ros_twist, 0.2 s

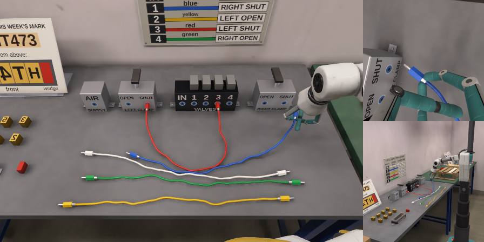R 543 -641 917, 36 -15 -92, -84 36 -40, 35, tips 0 53 154, 8 3 200, -10 3 200. Base. Camera 40 -193 1594, 62 -7 -78, -13 -99 -2

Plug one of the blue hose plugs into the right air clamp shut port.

twist: {linear: {x: 0.062, y: 0.037, z: -0.043}, angular: {x: 0.02, y: 0.05, z: 0.54}}
gripper: {position: 0.020}
thumb: {thumb_x: 0.000, thumb_y: 0.000, thumb_z: 0.000}
index: {index_x: 0.000, index_y: 0.000, index_z: 0.000}
middle: {middle_x: 0.000, middle_y: 0.000, middle_z: 0.000}
cmd_vel: {linear: {x: 0.000, y: 0.000}, angular: {z: 0.00}}
